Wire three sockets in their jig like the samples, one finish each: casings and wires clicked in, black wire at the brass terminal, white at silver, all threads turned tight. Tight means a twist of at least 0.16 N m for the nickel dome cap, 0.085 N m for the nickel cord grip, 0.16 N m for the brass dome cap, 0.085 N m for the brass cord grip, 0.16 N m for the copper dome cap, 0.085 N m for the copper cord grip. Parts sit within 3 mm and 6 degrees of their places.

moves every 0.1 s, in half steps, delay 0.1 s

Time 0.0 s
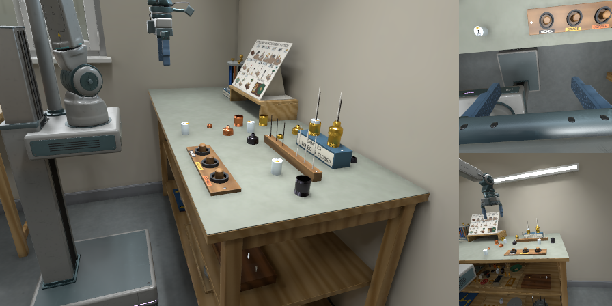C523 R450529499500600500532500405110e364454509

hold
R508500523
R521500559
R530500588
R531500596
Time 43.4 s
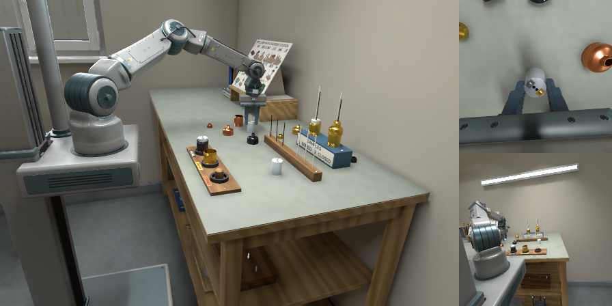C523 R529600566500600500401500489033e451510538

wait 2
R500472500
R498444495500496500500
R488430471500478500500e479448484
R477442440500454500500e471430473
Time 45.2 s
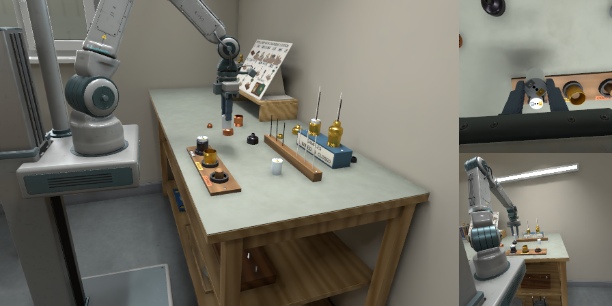C523 R502575501500600500532500405033e433461491

R457516382500408500500
R460518392498414499500
R469526418498434499500
R481532447498458499500
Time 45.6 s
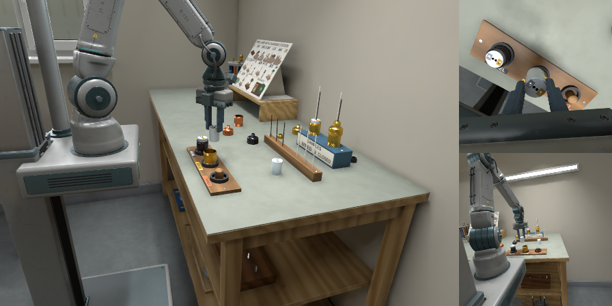C523 R492578477500600501583500444033e430456476

R493524476499480502500
hold
R500500500
hold
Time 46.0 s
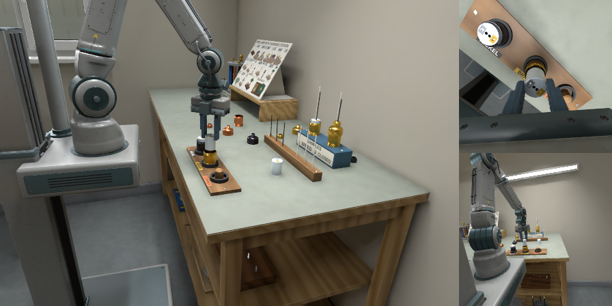C523 R489582470499600500592501461033e432457475

hold
R500502500
R500506500
R500510500
R500512500
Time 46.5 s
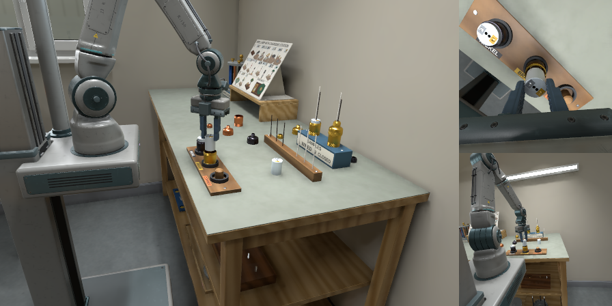C523 R489583470499600500592501461033e432457475

R500512500
R500510500
R500510500
R500510500
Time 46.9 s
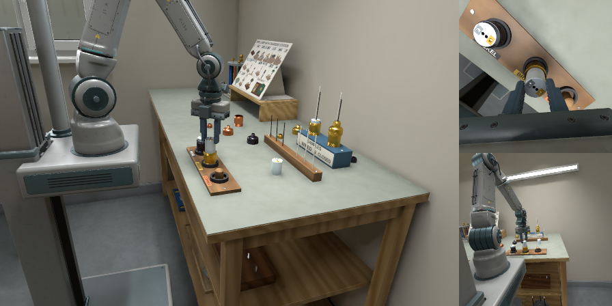C523 R489586470499600500592501461033e434458476

R500512500
R500512500
R500512500e508504511
R500510500
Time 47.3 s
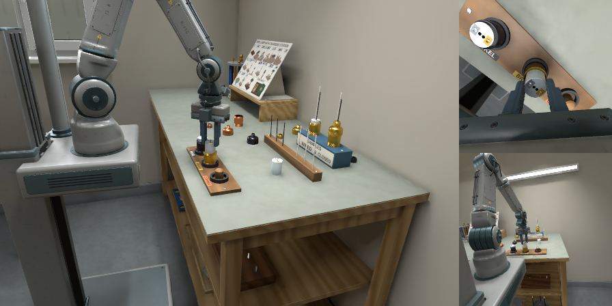C523 R489588470499600500592501461033e436458476

R500510500
R500510500
R500512500
R500512500501500498500
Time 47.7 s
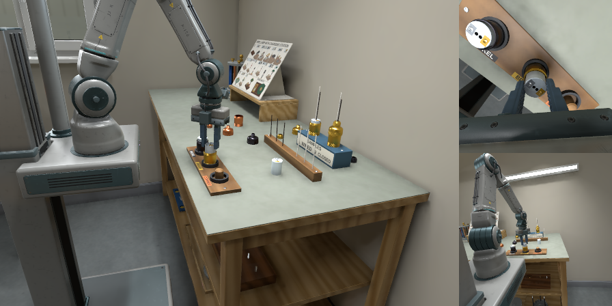C523 R489590470499600500592501460033e438459478

R500512500
R500510500
R500510500
R500510500
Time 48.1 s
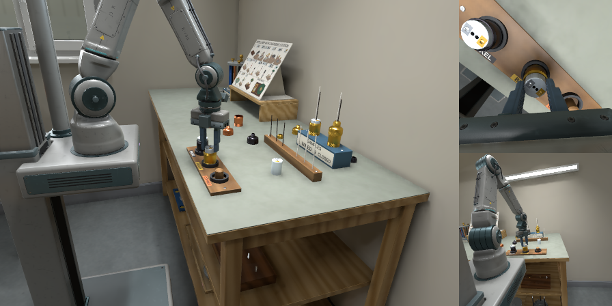C523 R489593470500600500592500460033e440460478

R500508500
R500500500
hold
hold
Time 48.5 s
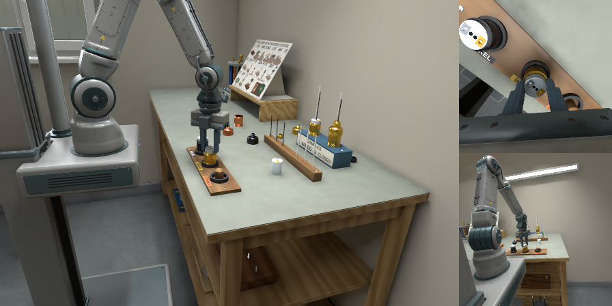C523 R489593470500600500592500460033e441461478

hold
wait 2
R500500500500500500515
hold
hold
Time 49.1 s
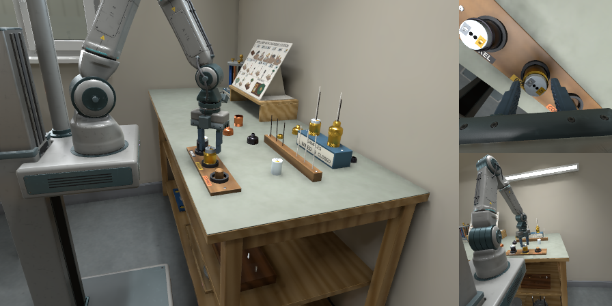C523 R489593470500600500592500460048e441461478

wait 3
R500484500
R501468507
R508456536
R515456574
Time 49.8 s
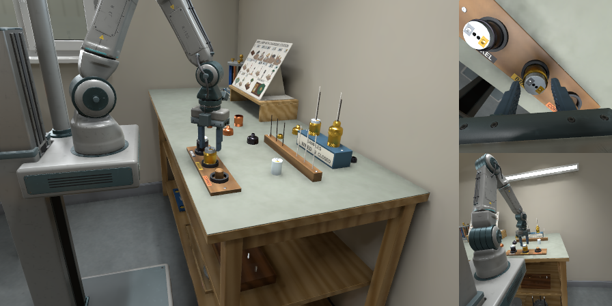C523 R489590471500600500592500460048e438459478

R521464604
R522470620
R523476626
R524478629500502500516
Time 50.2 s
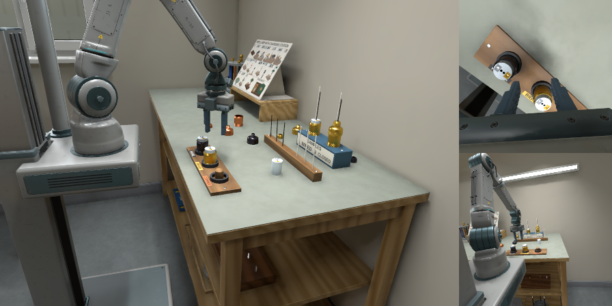C523 R493583489500600500592500460048e434459483

R524482629e506520560
R524484629500500500500e509526564
R524488629e513530566
R524492629
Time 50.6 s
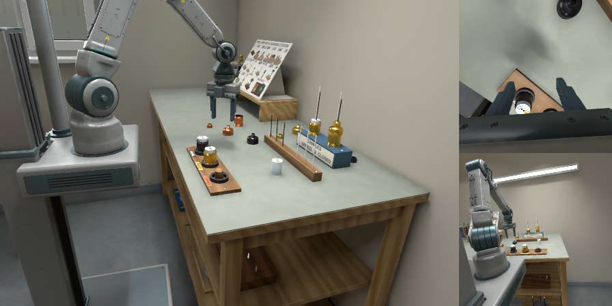C523 R499579515500600500592500460064e435463494

R526496630
R526502630
R525510627
R525516627
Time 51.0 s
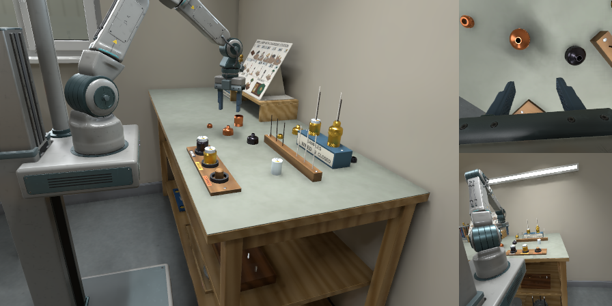C523 R505578541500600499592500460064e440471508

R525520627
R525524627e528580574
R524526624502502501500e528588571
R524528617
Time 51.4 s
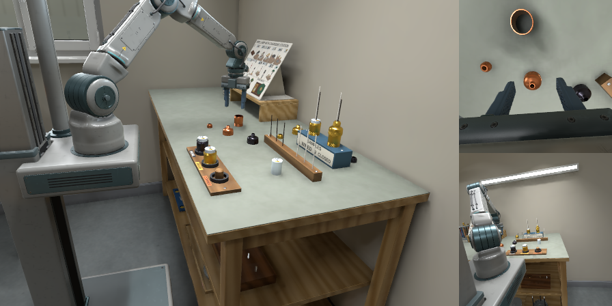C523 R511582567500600499592500460064e446485522

R519536587
R514542555
R507528524
R503510506
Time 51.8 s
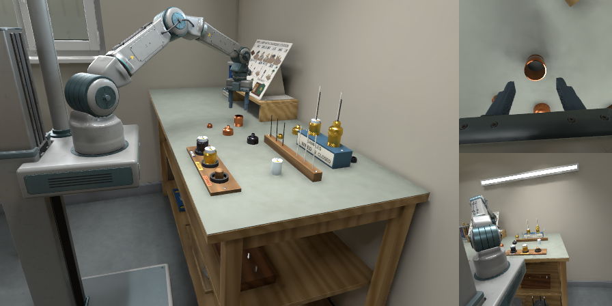C523 R515589586499600499591500460064e452501532

hold
hold
R500500500
R502512501500500500490
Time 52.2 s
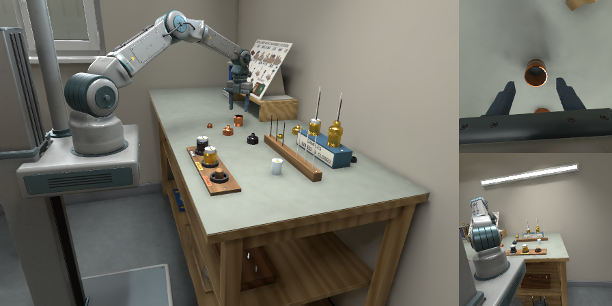C523 R516590587500600500591500460064e452503533

R503534499
R504550500
R503554499
R500542500
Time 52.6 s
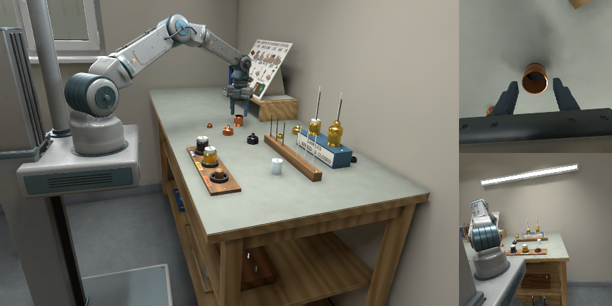C523 R516596587500600500591500460054e453505534

R500528500
R500512500
hold
hold
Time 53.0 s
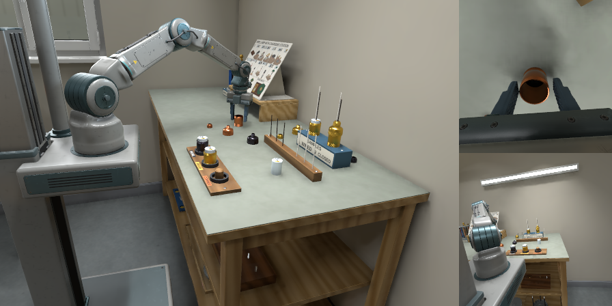C523 R516603587500600500591500460054e454508535

R500500500
R500500500500500500477
hold
hold
hold
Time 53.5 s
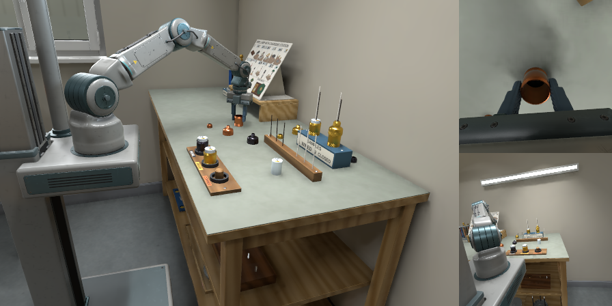C523 R516603587500600500591500460041e454508535

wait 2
R500472500
R499442493
R496426464
R492434430
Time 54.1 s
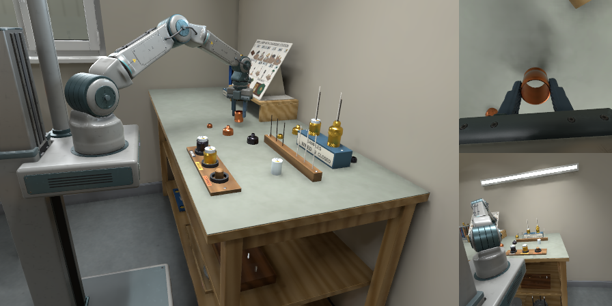C523 R516597586500600500591500460041e454506534

R489440401500498500500
R488444387e468408442
R488446378
R488448378
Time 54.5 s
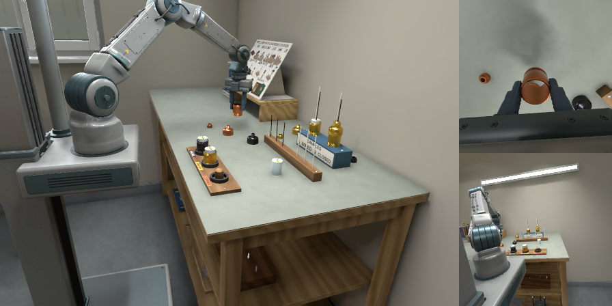C523 R513583566500600500592500460041e448488523

R487452375
R488456374
R486462373
R489468372
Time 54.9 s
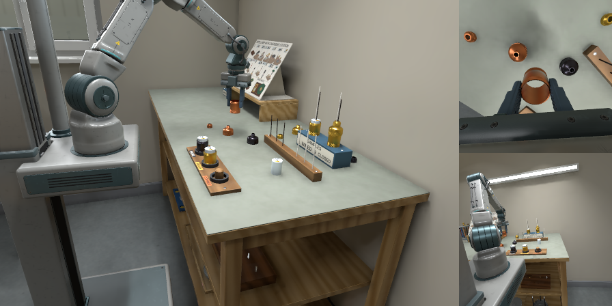C523 R510574541500600501592500460041e442472508

R487476371
R488482369498500499500
R487492368e475470441
R487500368
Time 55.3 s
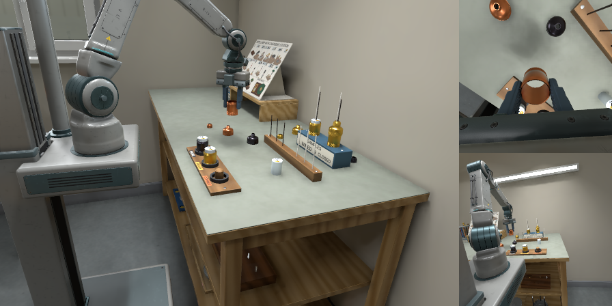C523 R507569514500600500592500460041e437463493

R487510368
R488516369
R487528371
R487536375
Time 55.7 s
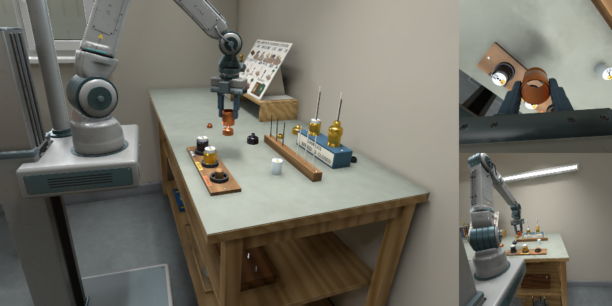C523 R503572488500600500592500460041e433459482

R487540375
R489540376
R489542376
R490542383
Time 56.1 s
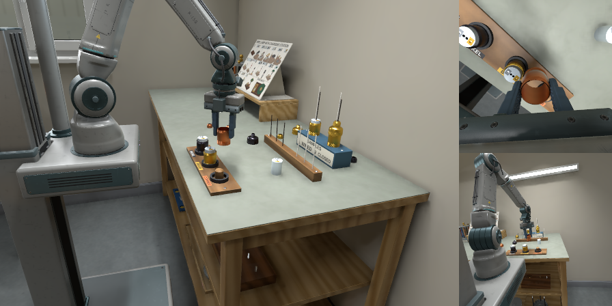C523 R499580463500600500592500460041e437459475

R492546409
R494544440
R496530473e528514499
hold
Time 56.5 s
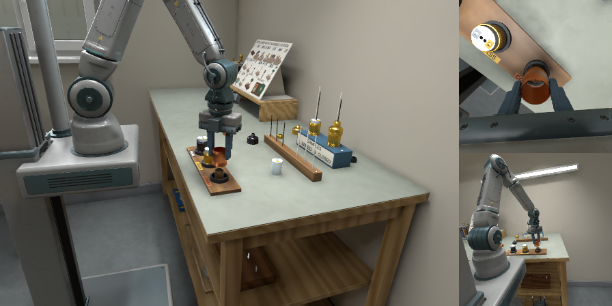C523 R497589446500600500592500460041e445461470

R500500500
hold
hold
hold
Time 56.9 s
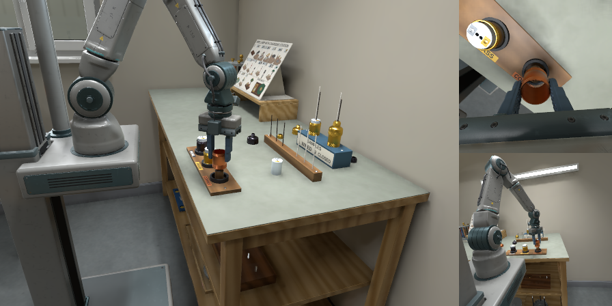C523 R497589446500600500592500460041e447462470

R500512500
R501526498
R501534498
R500532500
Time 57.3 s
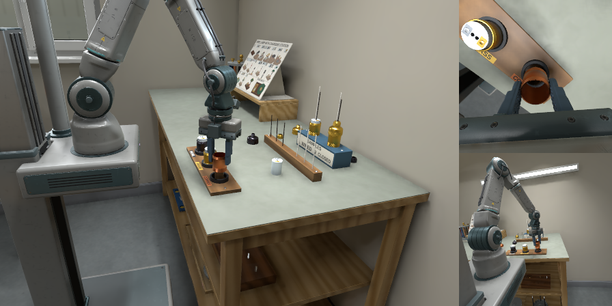C523 R497593445500600500592500460041e449463470

R500526500
R500520500
R500512500
hold
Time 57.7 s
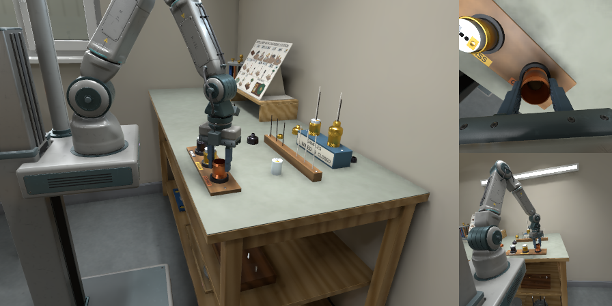C523 R497597445500600500592500460041e453465470

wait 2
R502504501
R500504500
R500506500
R500510500
hold
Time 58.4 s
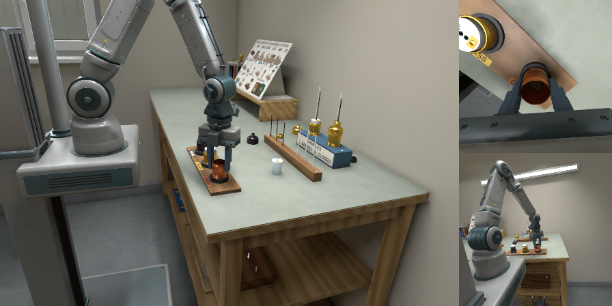C523 R497597445500600500592500460041e453466469

R502502501
hold
hold
R502506501
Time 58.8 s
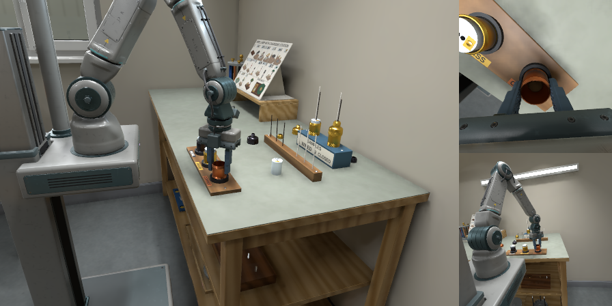C523 R497599445500600499592500460041e454466470

R502514501
R502518501
R502522501
R502524501
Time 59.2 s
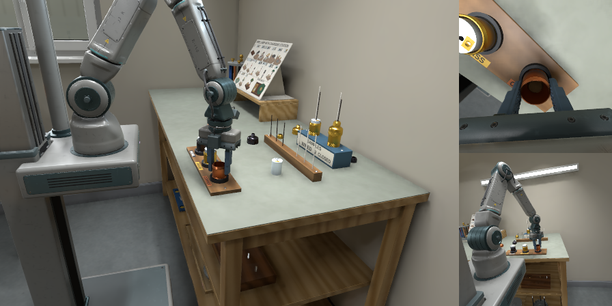C523 R497599445500600499592500460041e455467469

hold
hold
R500508500
R500498500
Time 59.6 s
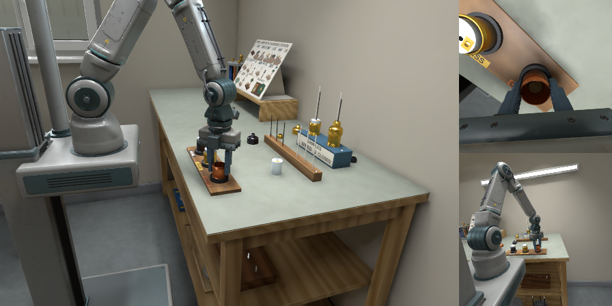C523 R497600445500600499592500460041e455467469

R500496500
R500496500500500500515
hold
hold
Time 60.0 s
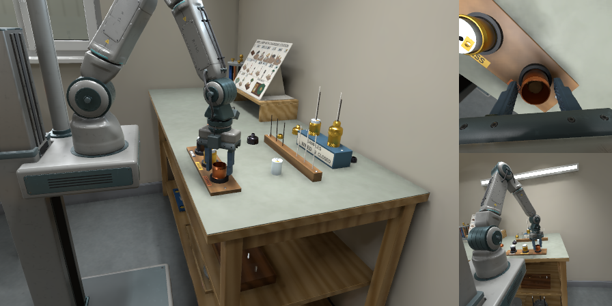C523 R497599445500600499592500460056e455467469

hold
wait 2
R500482500
R500464500
R500454500
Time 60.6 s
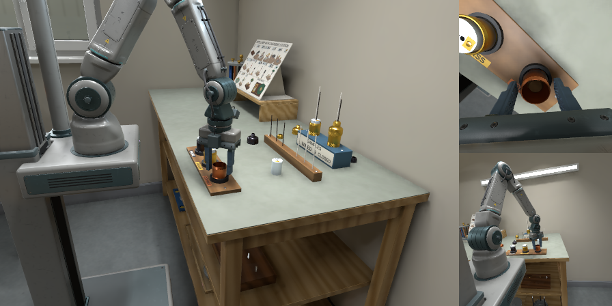C523 R497598445500600499592500460056e454466470

R502458501500502500500
R519464508500508500500
R534472516500514500500
R543484521500516500500e513508523
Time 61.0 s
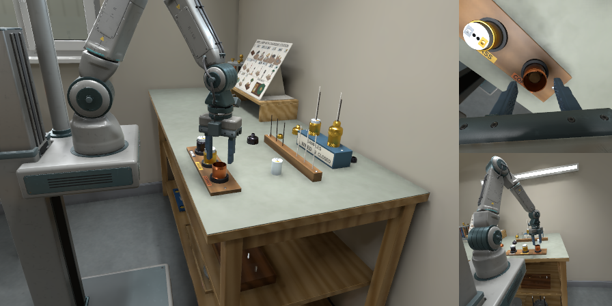C523 R498589446500600500591500458056e447462470

R546494520502518501500e523514526
R561498526502526501500
R583498535500534500500
R603498546500540500500
